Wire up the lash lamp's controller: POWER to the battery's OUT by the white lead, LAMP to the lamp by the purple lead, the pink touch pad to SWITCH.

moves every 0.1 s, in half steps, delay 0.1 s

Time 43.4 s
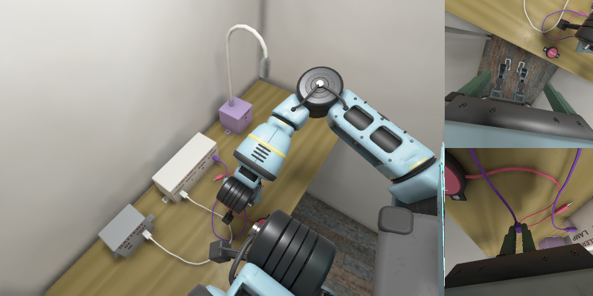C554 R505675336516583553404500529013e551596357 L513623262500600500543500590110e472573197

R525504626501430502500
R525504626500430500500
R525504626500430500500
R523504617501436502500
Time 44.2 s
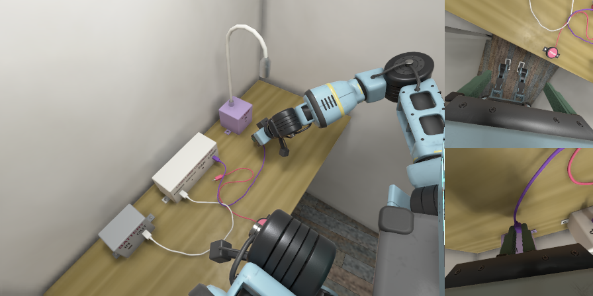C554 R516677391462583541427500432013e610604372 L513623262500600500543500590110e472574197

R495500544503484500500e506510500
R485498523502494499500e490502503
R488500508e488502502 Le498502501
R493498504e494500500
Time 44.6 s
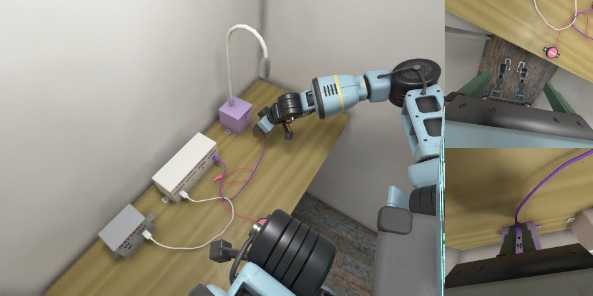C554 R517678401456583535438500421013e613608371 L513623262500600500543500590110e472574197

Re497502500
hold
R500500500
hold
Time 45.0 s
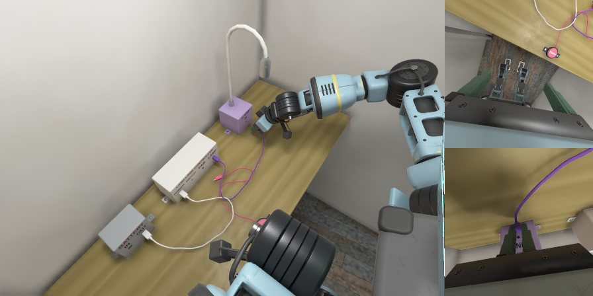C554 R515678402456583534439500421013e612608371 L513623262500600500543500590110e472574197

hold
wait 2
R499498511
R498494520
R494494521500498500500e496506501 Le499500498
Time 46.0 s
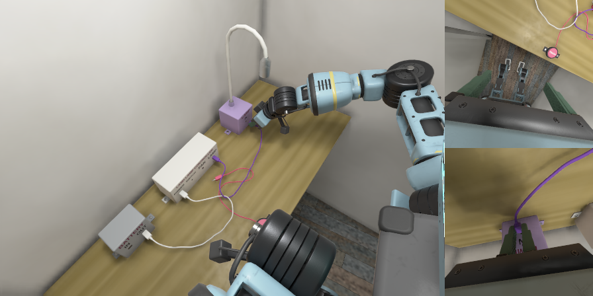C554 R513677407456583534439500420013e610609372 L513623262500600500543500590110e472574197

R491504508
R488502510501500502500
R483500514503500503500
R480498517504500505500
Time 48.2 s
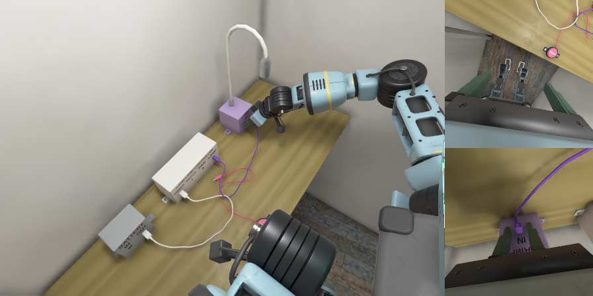C554 R511678409455583534439500421032e607609372 L513623262500600500543500590110e472574197

R524484479
R541474465499500498500
R538472455496510495500
R516480447489526491500
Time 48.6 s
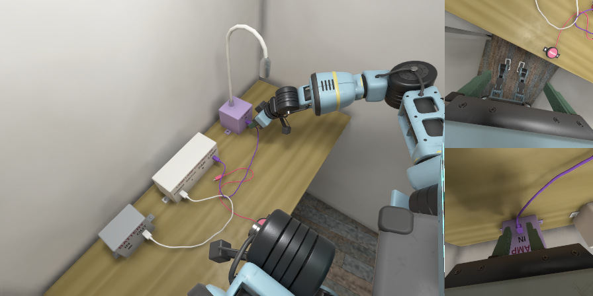C554 R516675404456583534439500421032e614610371 L513623262500600500543500590110e472574197

R488488439480546483500
R466494426469566476500e387458509
R457496416462578474500e366452503
R453494411458582478500e374466494
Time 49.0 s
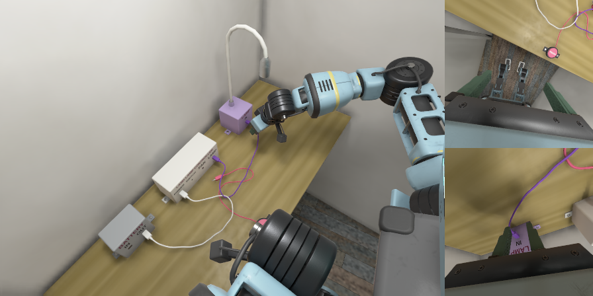C554 R515671391477592533417498445032e604605372 L513623262500600500543500590110e472574197

R450496414454582486500e395482487
R443496420454582495500
R434496428453584503500
R426498434454584510500
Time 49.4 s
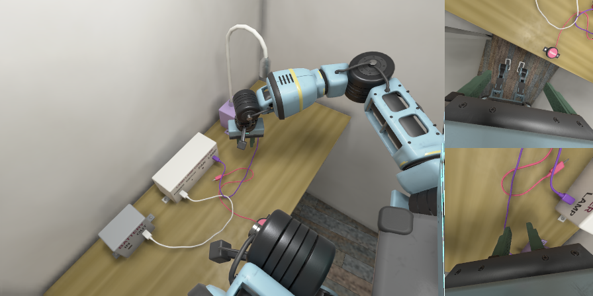C554 R504670372500600507400499504032e580600370 L513623262500600500543500590110e472574197

R423498437456584516500
R421496438460584524500e492512499
R424498441466578528500
R432502448473570530500
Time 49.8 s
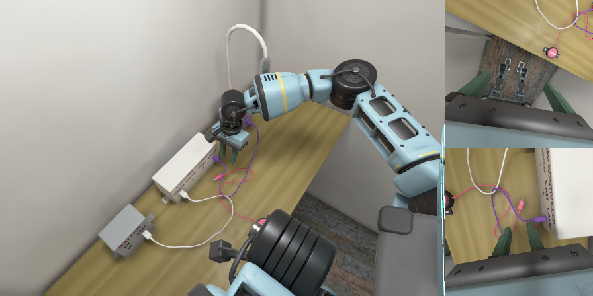C554 R487670358483596478422500563032e573604369 L513623262500600500543500590110e472574197

R449514459481554524500
R469524476490532516500
R488532489496514508500
R497534497
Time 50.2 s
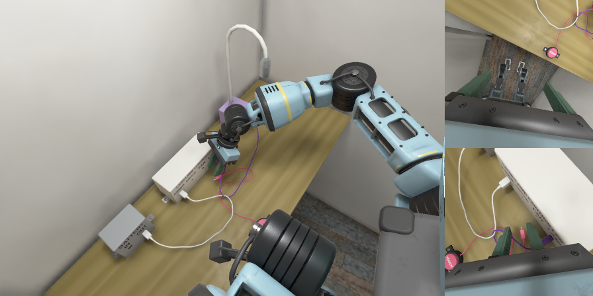C554 R476672349458588477453501588032e574606369 L513623262500600500543500590110e472574197

R500528500500502503500
R501518502
R501508502
hold
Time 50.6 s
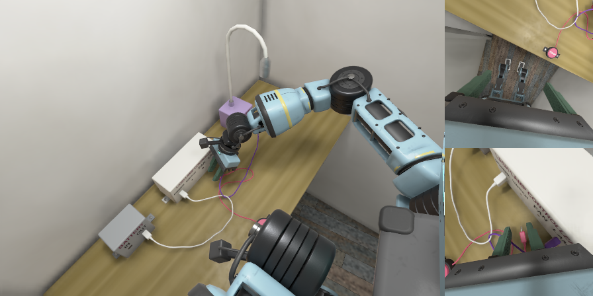C554 R475678349455586477455500589032e574609369 L513623262500600500543500590110e472574197

hold
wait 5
R503508500502500499492
R507518502502498496500
R511526504502498496500
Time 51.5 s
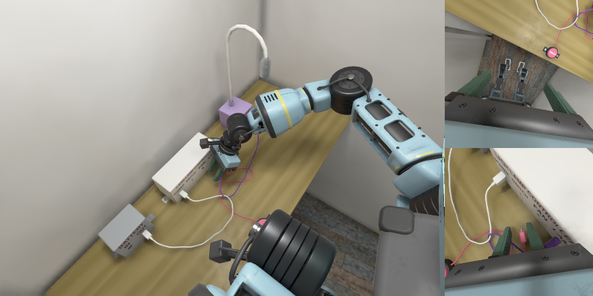C554 R475679349455586478455500589032e574609369 L513623262500600500543500590110e472574197

R512530505502500496500
R514528507e500500500
R515522508502500499500e504500502
R511514507
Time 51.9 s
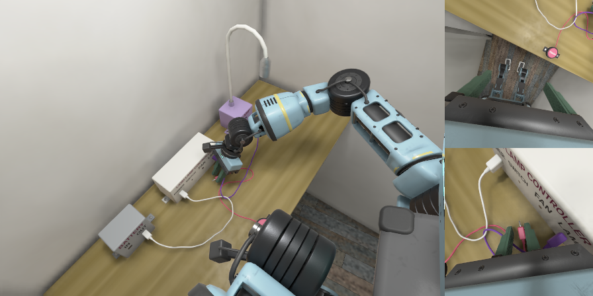C554 R478685350458588478455500589024e574611369 L513623262500600500543500590110e472574197

R508510504
hold
hold
R500500500500500500476
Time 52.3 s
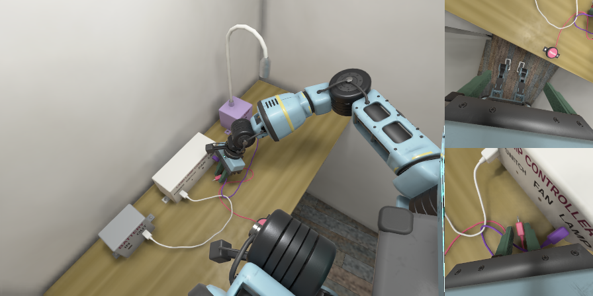C554 R480687351458588479455500589024e575611370 L513623262500600500543500590110e472574197

hold
hold
hold
hold
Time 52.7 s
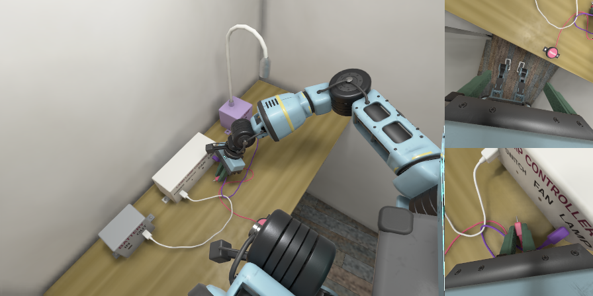C554 R480687351458588479455500589013e575611370 L513623262500600500543500590110e472574197

hold
R495494494500508500500
R490484485500518500500
R482472473500530500500
R477466467500540500500
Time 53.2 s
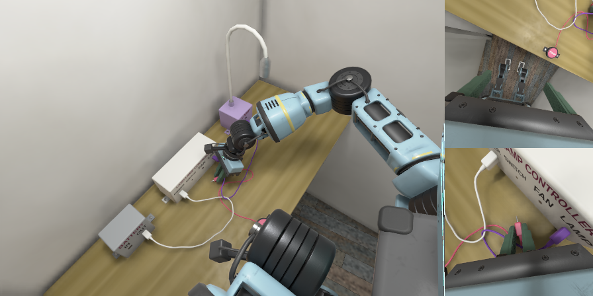C554 R479685349456588483463500593013e575610370 L513623262500600500543500590110e472574197

R480474470500548500500e477482491
R483486477499554498500e474496491
R482492479499562498500e467512489
R481490477502568499500e463530487
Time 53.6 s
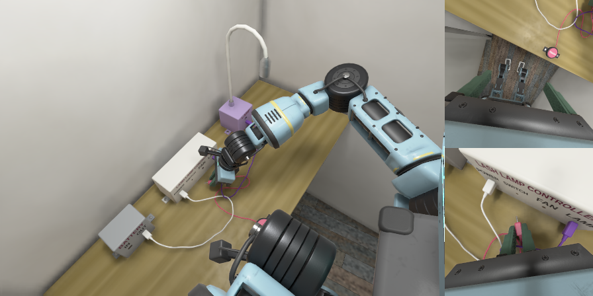C554 R474680343453588500500500600013e570605368 L513623262500600500543500590110e472574197

R481490477500570500500e457542484
R482494479500570500500e444534474
R483494483500564500500
R484492490500542500500
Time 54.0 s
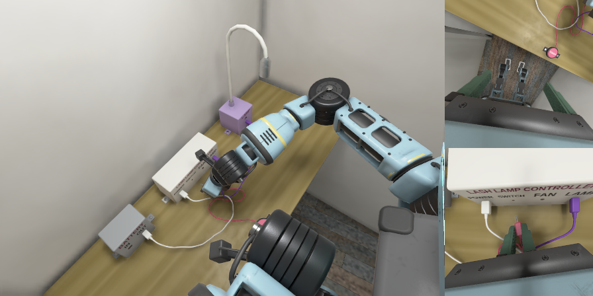C554 R470678338459588523549500587013e560613364 L513623262500600500543500590110e472574197

R489498499500520500500
R493500504500508500500
R495502504
R497500503
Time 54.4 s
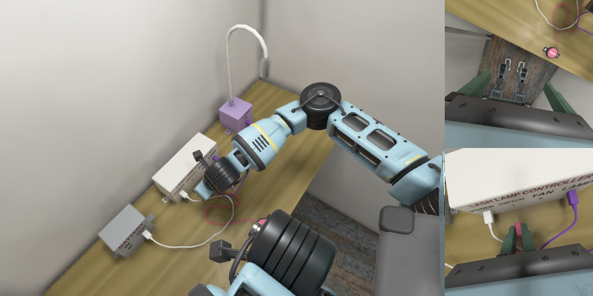C554 R468678338463588529562500579013e554613360 L513623262500600500543500590110e472574197

hold
hold
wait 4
R494500502
R488498508500502500500
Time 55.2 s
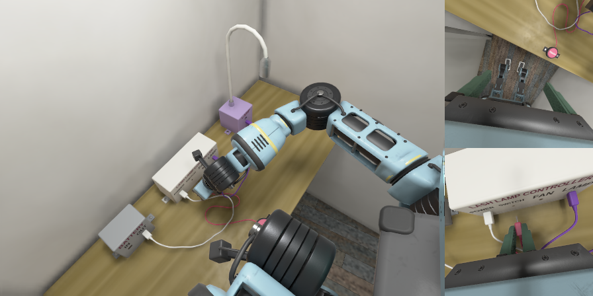C554 R468678338463588529561500579013e554613360 L513623262500600500543500590110e472574197

R484498509
R485498510
R486500509
R488500510
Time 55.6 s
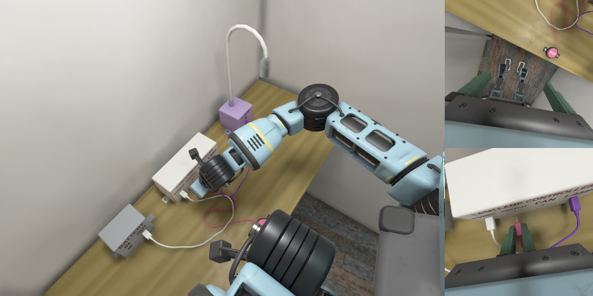C554 R465677339463588529562500578013e552613359 L513623262500600500543500590110e472574197

R489502509
R491504505
R492502506
R489502509
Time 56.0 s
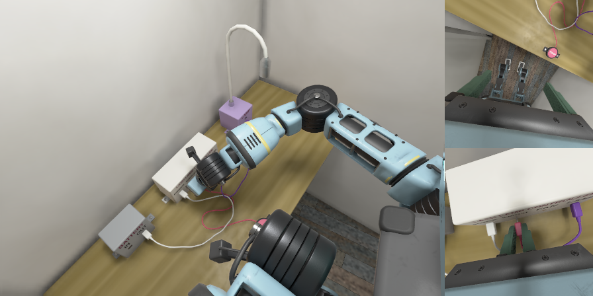C554 R463677341463588529562500578013e551613359 L513623262500600500543500590110e472574197

R491502508
hold
hold
R491502508501500502500
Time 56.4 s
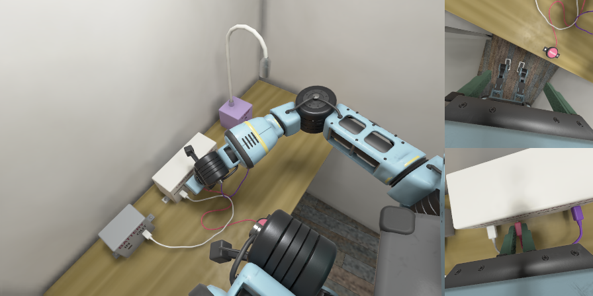C554 R461677342463588529562500579013e551614358 L513623262500600500543500590110e472574197

R483500514503502503500
R479500518504502505500
R479500518505500506500
R479500518
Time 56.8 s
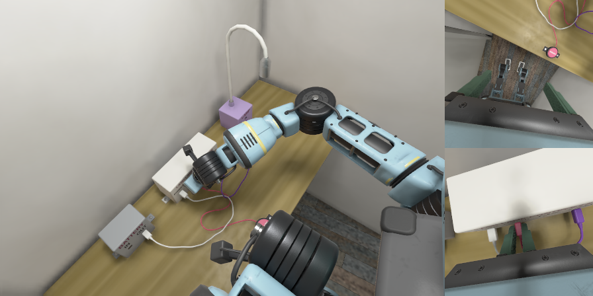C554 R460677343463588530562499578013e550614358 L514623262500600500543500590110e472574197

hold
R479500518
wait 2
R486500512502502506500
R494500505500502503500
R498500501
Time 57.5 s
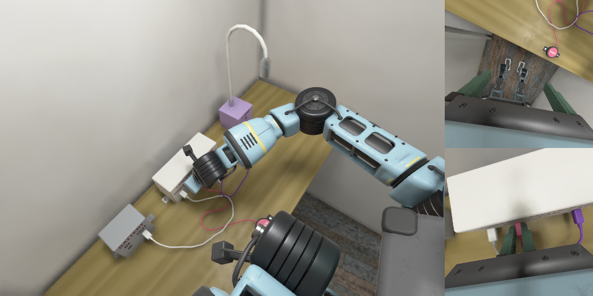C554 R460677343463588530562499579013e550614358 L514623262500600500543500590110e472574197

R502500499498500501500
R502500499
hold
hold
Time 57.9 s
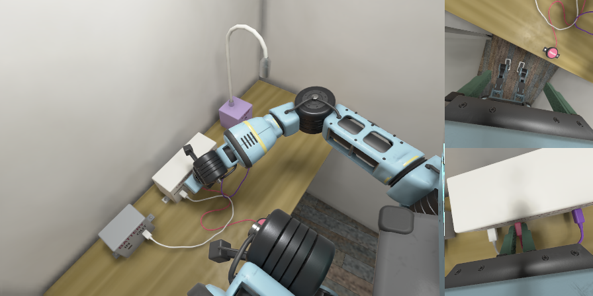C554 R460677343463588529562500578013e550614358 L513623262500600500543500590110e472574197

R503500497499500498519
hold
R502500499
hold
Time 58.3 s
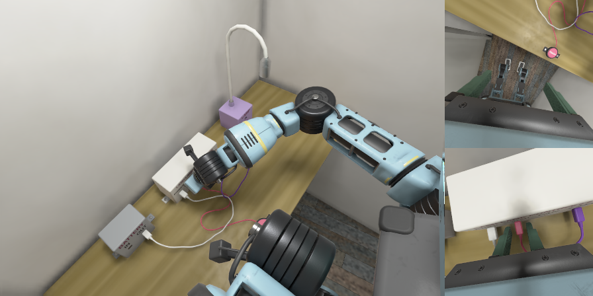C554 R461677343463588529562500578032e550614358 L513623262500600500543500590110e472574197

R502494499
R506486495
R515472490e508478506
R523456483
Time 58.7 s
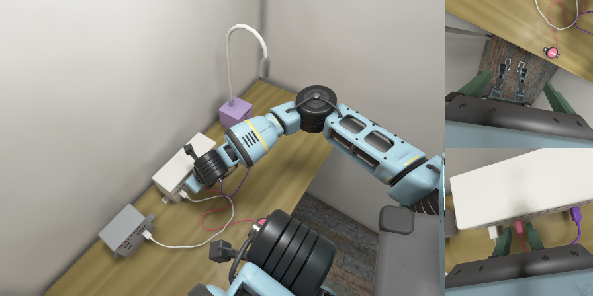C554 R461676342463588529562500578032e551613358 L513623262500600500543500590110e472574197

R532446476
R538446471
R544450465
R549448461
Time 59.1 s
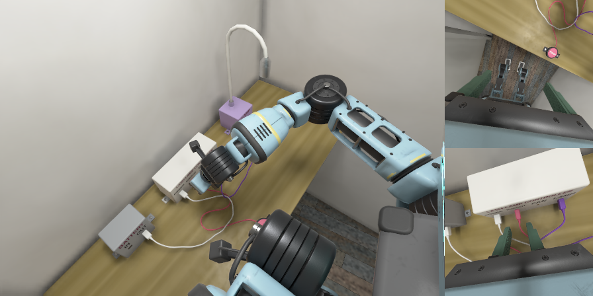C554 R469664336463588529562500578032e555607361 L513623262500600500543500590110e472574197

R544454468502500499500
R527472480
R511488491
R503496497
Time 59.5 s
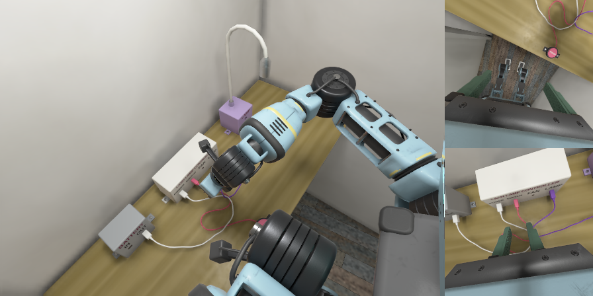C554 R477656330463588529562500578032e558603362 L513623262500600500543500590110e472574197

hold
hold
hold
hold
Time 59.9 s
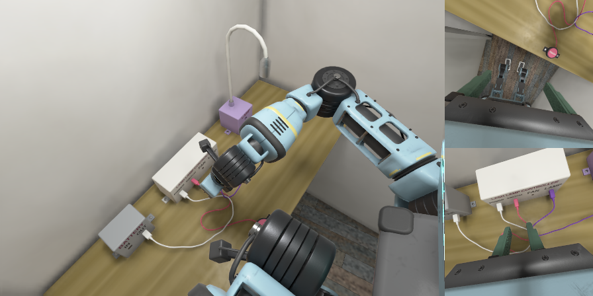C554 R477656330463588529562500578032e558603362 L513623262500600500543500590110e472574197

hold
hold
hold
hold
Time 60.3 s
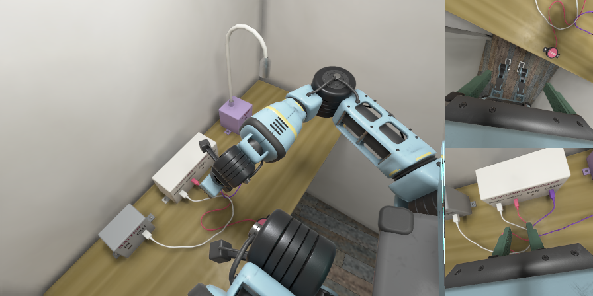C554 R477656330463588529562500578032e558603362 L513623262500600500543500590110e472574197

done
